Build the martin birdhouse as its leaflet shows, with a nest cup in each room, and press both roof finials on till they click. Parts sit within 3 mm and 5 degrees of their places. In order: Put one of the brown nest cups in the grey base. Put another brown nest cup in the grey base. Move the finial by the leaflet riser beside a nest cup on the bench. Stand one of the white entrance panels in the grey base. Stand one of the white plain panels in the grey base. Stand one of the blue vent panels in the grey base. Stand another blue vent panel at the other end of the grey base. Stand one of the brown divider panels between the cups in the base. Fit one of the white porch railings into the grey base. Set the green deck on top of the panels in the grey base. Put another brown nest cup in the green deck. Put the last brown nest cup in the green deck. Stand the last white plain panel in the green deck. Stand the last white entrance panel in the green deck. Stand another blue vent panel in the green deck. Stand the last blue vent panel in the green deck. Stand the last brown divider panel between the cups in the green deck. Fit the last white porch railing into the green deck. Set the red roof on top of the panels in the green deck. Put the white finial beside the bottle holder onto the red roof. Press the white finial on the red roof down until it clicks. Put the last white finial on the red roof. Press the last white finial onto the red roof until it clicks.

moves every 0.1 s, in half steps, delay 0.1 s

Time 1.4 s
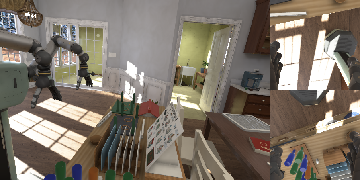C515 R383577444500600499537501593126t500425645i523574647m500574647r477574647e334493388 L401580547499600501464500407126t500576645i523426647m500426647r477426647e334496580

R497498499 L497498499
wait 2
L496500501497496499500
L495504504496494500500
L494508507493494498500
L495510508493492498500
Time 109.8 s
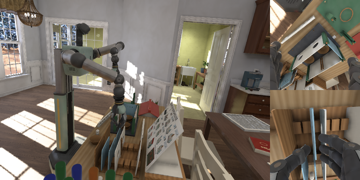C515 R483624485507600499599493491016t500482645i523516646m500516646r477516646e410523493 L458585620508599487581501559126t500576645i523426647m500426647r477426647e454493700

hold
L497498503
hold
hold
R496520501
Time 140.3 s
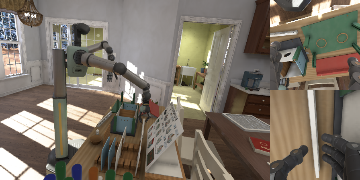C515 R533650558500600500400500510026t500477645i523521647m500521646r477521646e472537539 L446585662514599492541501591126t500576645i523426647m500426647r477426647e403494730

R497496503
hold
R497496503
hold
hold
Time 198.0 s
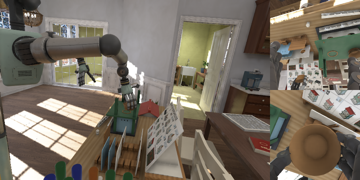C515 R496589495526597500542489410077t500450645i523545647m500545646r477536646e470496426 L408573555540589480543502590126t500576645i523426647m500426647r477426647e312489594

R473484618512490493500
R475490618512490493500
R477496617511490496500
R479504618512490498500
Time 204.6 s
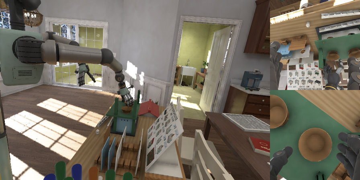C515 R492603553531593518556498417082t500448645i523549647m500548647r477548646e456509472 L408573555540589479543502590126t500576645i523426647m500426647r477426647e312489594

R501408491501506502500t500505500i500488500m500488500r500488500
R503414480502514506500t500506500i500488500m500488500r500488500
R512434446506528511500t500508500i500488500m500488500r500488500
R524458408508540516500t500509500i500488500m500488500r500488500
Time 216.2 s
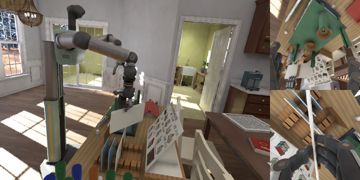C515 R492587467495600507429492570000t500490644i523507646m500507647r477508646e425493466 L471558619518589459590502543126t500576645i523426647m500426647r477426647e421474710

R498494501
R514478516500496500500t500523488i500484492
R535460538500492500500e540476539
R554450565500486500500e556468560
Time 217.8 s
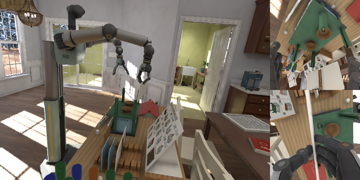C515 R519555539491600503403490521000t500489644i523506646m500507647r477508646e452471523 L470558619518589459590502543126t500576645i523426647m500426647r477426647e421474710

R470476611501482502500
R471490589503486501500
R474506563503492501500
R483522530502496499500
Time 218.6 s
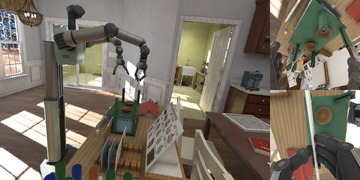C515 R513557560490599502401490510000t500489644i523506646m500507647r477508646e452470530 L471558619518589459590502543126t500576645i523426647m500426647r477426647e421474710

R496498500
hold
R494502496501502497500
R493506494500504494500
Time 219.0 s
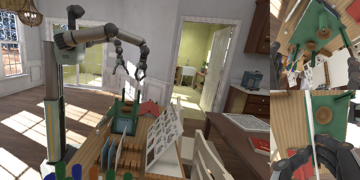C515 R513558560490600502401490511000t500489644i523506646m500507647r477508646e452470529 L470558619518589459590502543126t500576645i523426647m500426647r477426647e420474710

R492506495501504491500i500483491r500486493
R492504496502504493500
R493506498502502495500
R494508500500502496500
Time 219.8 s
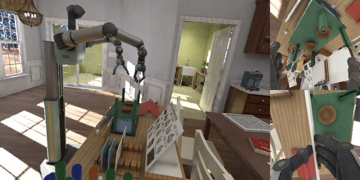C515 R513562560497600502401496514000t500489644i523506646m500507647r477508646e451471522 L470558619518589459590502543126t500576645i523426647m500426647r477426647e420474710

hold
hold
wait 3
R496498495
hold
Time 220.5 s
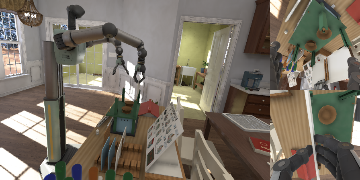C515 R512562560497600502401496514000t500489644i523506646m500507647r477508646e451471522 L470558619518589459590502543126t500576645i523426647m500426647r477426647e420474710

hold
hold
R497526499
R496556500
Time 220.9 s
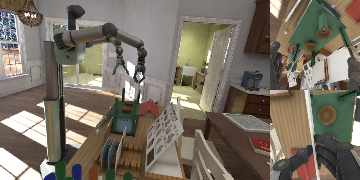C515 R512563559497600502401496514000t500489644i523506646m500507647r477508646e452472522 L470558619518589459590502543126t500576645i523426647m500426647r477426647e421474710

R496576500
R497582499
R496586500
R496584500
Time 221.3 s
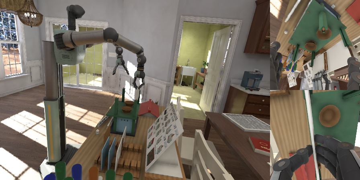C515 R512580559496600502401496514000t500489644i523506646m500507647r477508646e454483522 L471558619518589459590502543126t500576645i523426647m500426647r477426647e421474710

R496572500
R496554500
R494536500
R494522500
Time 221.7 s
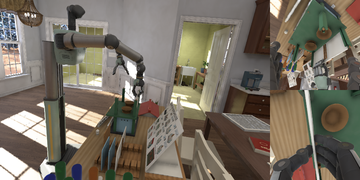C515 R513595560496600502401496514000t500489644i523506646m500507646r477508646e455491524 L470558619518589459590502543126t500576645i523426647m500426647r477426647e420474710

R496508500
hold
hold
R496500500500498500500
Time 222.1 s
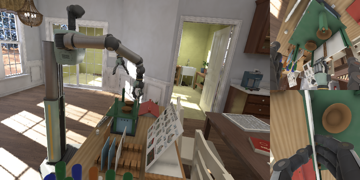C515 R513596560497600502401496514000t500489644i523506646m500507646r477507646e455492524 L470558619518589459590502543126t500576645i523426647m500426647r477426647e420474710

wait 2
Rt500517492i500488494m500490496r500489495
R496498500t500506498i500496499m500497499r500496499
R496496500t500499500i500501500m500501500r500501500
hold
Rm500501500r500501500
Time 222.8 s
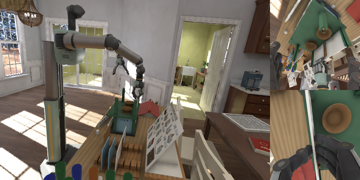C515 R512596560497600502401496513004t500487645i523508646m500509647r477509647e455492524 L470558619518589459590502543126t500576645i523426647m500426647r477426647e421474710

Rt500500499i500501500m500501500r500501500
Rt500498500i500503500m500503500r500503500
Rt500495500i500507500m500507500r500506500
Rt500494500i500507500r500506500
hold
Rt500499500
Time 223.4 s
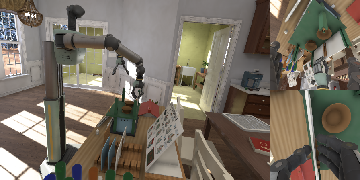C515 R512596560497600502401496513014t500482645i523514646m500514647r477514646e455492524 L470558619518589459590502543126t500576645i523426647m500426647r477426647e420474710

hold
hold
R495470498
R489444493
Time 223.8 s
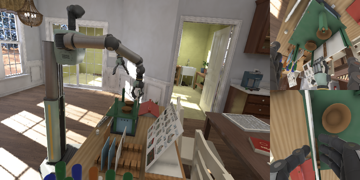C515 R512594560497600502401496513016t500482645i523515646m500516647r477516647e455491524 L471558619518589459590502543126t500576645i523426647m500426647r477426647e420474710

R467442469e489452453
R443456444
R430482419501500502500
R429506405
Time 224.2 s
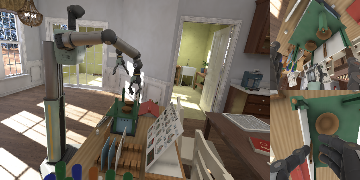C515 R502585549497600502401497513016t500482645i523515646m500516647r477516647e450481507 L470558619518589459590502543126t500576645i523426647m500426647r477426647e420474710

R435524398
R444532395499498503500e464526413
R454538391
R464542390499498503500
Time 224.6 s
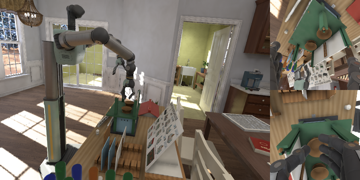C515 R490592527496600502401496512016t500482645i523516646m500516647r477516647e441485486 L470558619518589459590502543126t500576645i523426647m500426647r477426647e421474710

R473546391e463540441
R482552387499500503500
R494554389e475546467
R503554392498498501500e484544478
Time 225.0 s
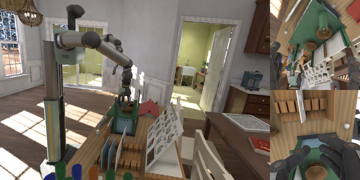C515 R486603503494600502401494511016t500482645i523516646m500516647r477516647e433493474 L470558619518589459590502543126t500576645i523426647m500426647r477426647e421474710

R511554396
R518558398e503548503
R523556411500500500500e515554518
R521552430
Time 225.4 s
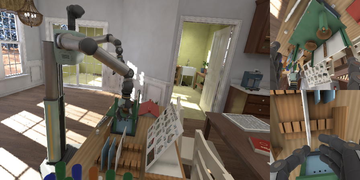C515 R490616481493600502401493511016t500482645i523516646m500516647r477516647e433503474 L470558619518589459590502543126t500576645i523426647m500426647r477426647e421474710

R515544460
R505534485498498501500
R501516497
R496504501499500498500
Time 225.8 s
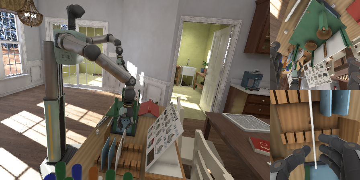C515 R493624475492600502401492510016t500482645i523516646m500516647r477516647e436509479 L471558619518589459590502543126t500576645i523426647m500426647r477426647e421474710

R496498501
hold
hold
hold
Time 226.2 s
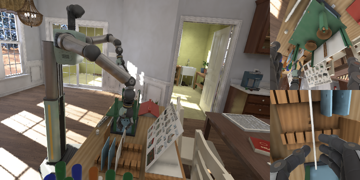C515 R493624475493600502401493510016t500482645i523516646m500516647r477516647e436509478 L470558619518589459590502543126t500576645i523426647m500426647r477426647e421474710

R498496505
R498496505
hold
hold
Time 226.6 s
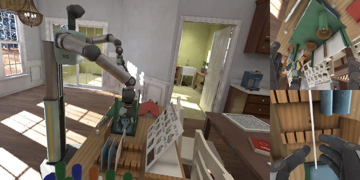C515 R493624476493600502401493510016t500482645i523516646m500516647r477516647e436509478 L470558619518589459590502543126t500576645i523426647m500426647r477426647e421474710

R496526501
R496556501
R497562503
R497548503
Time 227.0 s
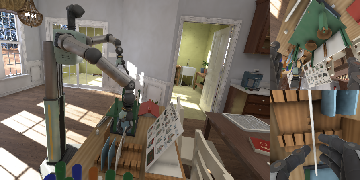C515 R493633476493600502401493510016t500482645i523516646m500516647r477516647e438516483 L470558619518589459590502543126t500576645i523426647m500426647r477426647e421474710

R496526501
R496506501
hold
hold
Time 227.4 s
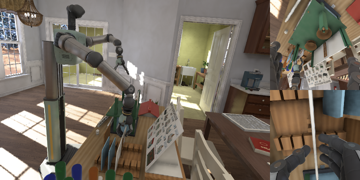C515 R493637476493600502401493510016t500482645i523516646m500516647r477516647e438519485 L470558619518589459590502543126t500576645i523426647m500426647r477426647e421474710

hold
hold
Rt500503500i500497501m500496500r500497500
Rt500505500i500496501m500494500r500495500
Rt500505500i500495500
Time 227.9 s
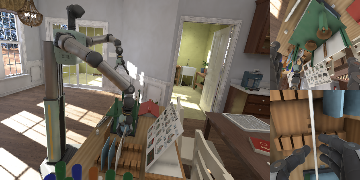C515 R493637476493600502401493510013t500483645i523515647m500514647r477514647e438519485 L471558619518589459590502543126t500576645i523426647m500426647r477426647e421474710

Rt500505500i500494500m500494500r500495500
Rt500505500i500494500m500494500r500495500
Rt500505500i500494500m500494500r500495500
Rt500500499i500499499m500499499r500495500
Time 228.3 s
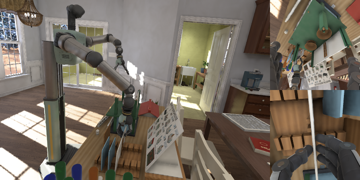C515 R493637476493600502401493510003t500488645i523509647m500508648r477509647e438519484 L470558619518589459590502543126t500576645i523426647m500426647r477426647e421474710

Rt500510495i500494497m500494497r500496498
Rt500520489i500490494m500489494r500491495
Rt500527484i500486493m500485493r500488493
Rt500526485
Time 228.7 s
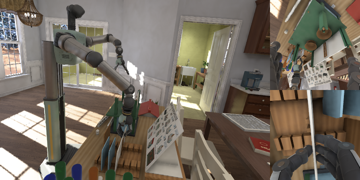C515 R493637476493600502401493510000t500489644i523507646m500507647r477507646e438519485 L470558619518589459590502543126t500576645i523426647m500426647r477426647e421474710

Ri500487494
Rt500525486
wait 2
R498468501
R498438501
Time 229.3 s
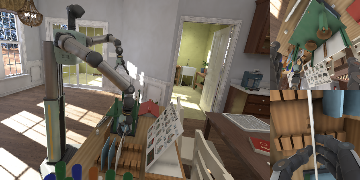C515 R493635476493600501401493510000t500489644i523507646m500507647r477507646e437517483 L471558619518589459590502543126t500576645i523426647m500426647r477426647e421474710

R498416501500500500500
R496410501
R498408501
R497414503
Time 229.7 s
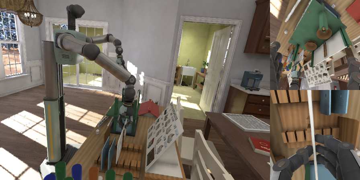C515 R493617476494600502401493510000t500490644i523507646m500507647r477507646e434505475 L470558619518589459590502543126t500576645i523426647m500426647r477426647e421474710

R495428517
R495436532
R490434559
R485428582e501460502
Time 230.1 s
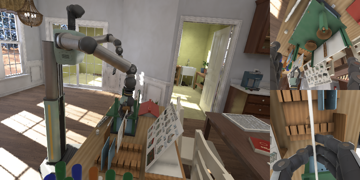C515 R492602482493600502401493510000t500490644i523507646m500507647r477507646e431497472 L471558619518589459590502543126t500576645i523426647m500426647r477426647e421474710

R484426595e509458512
R485428599
R484430602501500502500
R484432602e522460532
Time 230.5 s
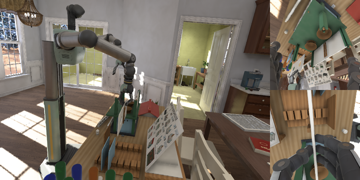C515 R489587503493600501401493510000t500490644i523507646m500507647r477507646e432488473 L470558619518589459590502543126t500576645i523426647m500426647r477426647e421474710

R484432602e525452540
R482434602e525446546
R481436605e527450552
R483438604e528448560
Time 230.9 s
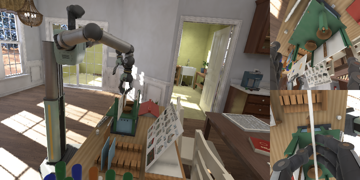C515 R486573525493600501401493510000t500490644i523507646m500507647r477507646e437477481 L470558619518589459590502543126t500576645i523426647m500426647r477426647e421474710

R483440604e527452562
R483440604501500502500e523448568
R481444605e521450573
R482446607e519460574
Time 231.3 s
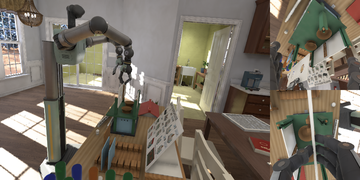C515 R483561548492600501401492510000t500490644i523507646m500507647r477507646e441466495 L470558619518589459590502543126t500576645i523426647m500426647r477426647e421474710

R480448609e515458582
R480452609e512458585
R480458609e513472587
R482470607e514488584
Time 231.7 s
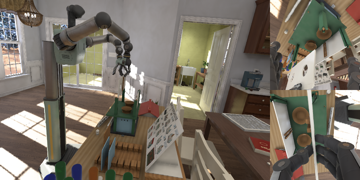C515 R479551572492600501401492510000t500490644i523507646m500507647r477507646e444457513 L470558619518589459590502543126t500576645i523426647m500426647r477426647e421474710

R484496589503500501500e516504573
R486520567
R491536533
R496538508
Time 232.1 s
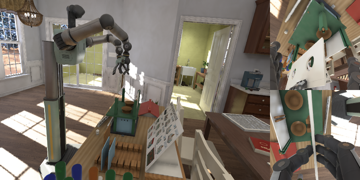C515 R477554587491600501401491510000t500490644i523507646m500507647r477507646e447460524 L470558620518589459590502543126t500576645i523426647m500426647r477426647e421474710

R496524495
hold
R497498497
Rt500524487m500485493r500487494
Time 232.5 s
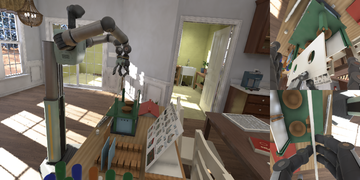C515 R477557587491600502401491510000t500490644i523507646m500507647r477507646e448462524 L470558619518589459590502543126t500576645i523426647m500426647r477426647e421474710

hold
hold
hold
R498500494
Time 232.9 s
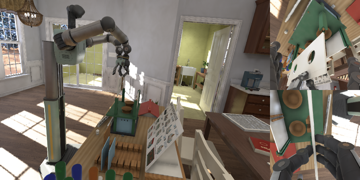C515 R477557587491600502401491510000t500490644i523507646m500507647r477507646e448462524 L470558619518589459590502543126t500576645i523426647m500426647r477426647e421474710

hold
hold
hold
R497500497497500499500
R497504497
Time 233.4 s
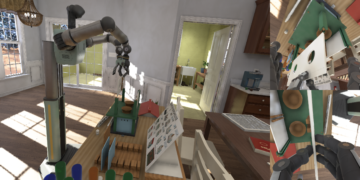C515 R477557587491600502401491510000t500490644i523507646m500507647r477507646e448462524 L470558619518589459590502543126t500576645i523426647m500426647r477426647e421474710

R495508498495502498500
R495508498495502498500
R495508498
R497510497497500499500
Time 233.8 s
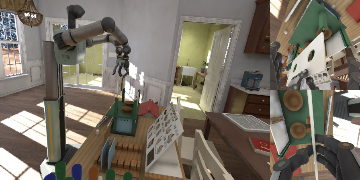C515 R477559586493600498401493511000t500490644i523507646m500507647r477507646e449462526 L470558619518589459590502543126t500576645i523426647m500426647r477426647e421474710

R497510497
R497510497
R497508497
R497504497
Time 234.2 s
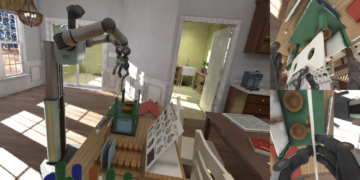C515 R476562586493600497401493511000t500490644i523507646m500507647r477507646e449464526 L470558619518589459590502543126t500576645i523426647m500426647r477426647e421474710

hold
hold
R497526499
R497556499
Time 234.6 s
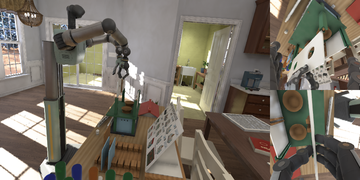C515 R476563586493600498401493511000t500490644i523507646m500507647r477507646e450465526 L470558619518589459590502543126t500576645i523426647m500426647r477426647e421474710

R497578499
R497584499
R496588500501498497500
R495584498e512550515
